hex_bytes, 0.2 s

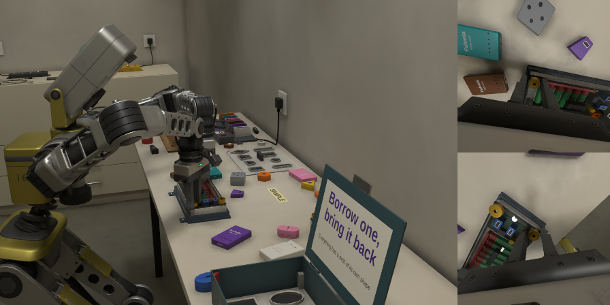R -111 574 1376, 0 100 1, -43 0 -90, 28. L -87 574 1598, 0 100 0, 23 0 -97, 28. Base. Camera 1430, -1 30 95, 100 3 0

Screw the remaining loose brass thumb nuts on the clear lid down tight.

7FF800800805812276BFD7FE80B8027FF803276BDB800800800
